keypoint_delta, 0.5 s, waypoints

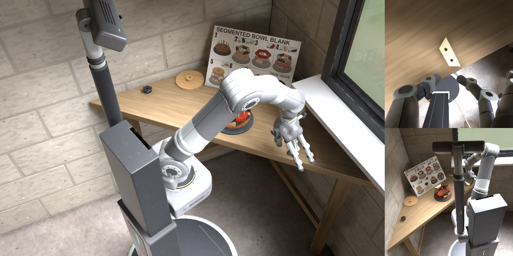R 314 1302 1027, 4 100 0, 56 -2 -83, 36, tips 0 -31 176, 30 125 157, 0 28 178, -30 124 157. Base. Camera 1355, -4 75 66, 100 6 0

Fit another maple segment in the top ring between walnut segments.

R515499476493493530537495567t500500500i500500500m500500500r500501499 B500500500
